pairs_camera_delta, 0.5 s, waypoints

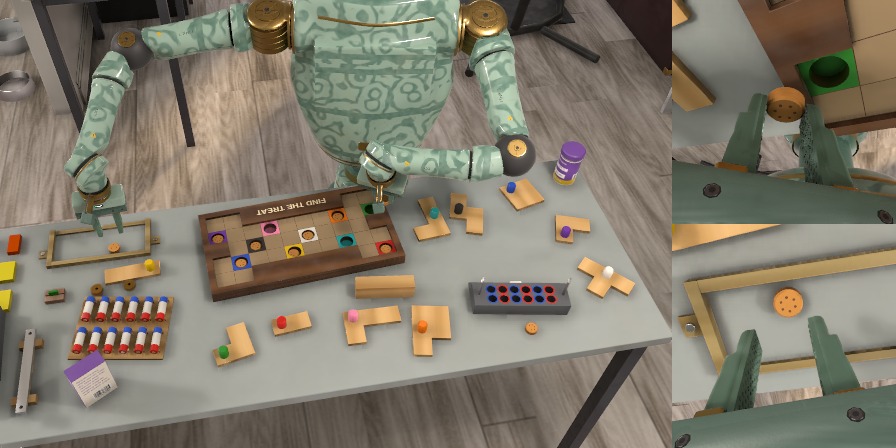R -537 12 1639, -1 66 76, -97 19 -17, 36. L 121 -68 1710, 12 36 93, -94 -27 22, 26. Base. Camera 2195, 1 -65 -76

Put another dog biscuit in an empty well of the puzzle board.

R: position x=-5 y=+1 z=-1 rotation rx=-0.3 ry=-0.5 rz=+0.1 | L: position x=-34 y=-6 z=+4 rotation rx=+0.0 ry=+6.5 rz=+8.0 grip=-1 | base forward=+0 left=+0 turn_left=+0.0
